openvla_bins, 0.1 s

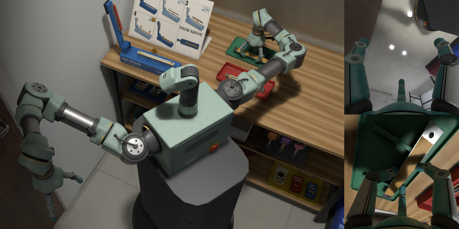R 416 -312 1949, -1 59 81, -51 69 -51, 50, tips 0 -17 147, 34 22 147, -34 22 146. L -375 256 1219, -1 60 80, 82 -45 34, 142, tips 0 82 147, 71 -41 147, -71 -41 147. Camera 2187, 1 -59 -80

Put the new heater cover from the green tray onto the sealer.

128 125 124 128 128 128 62 128 128 128 128 128 128 128 128 128 128 128 128 128 128 128 255 128 128 128 128 128 128 128 128 128
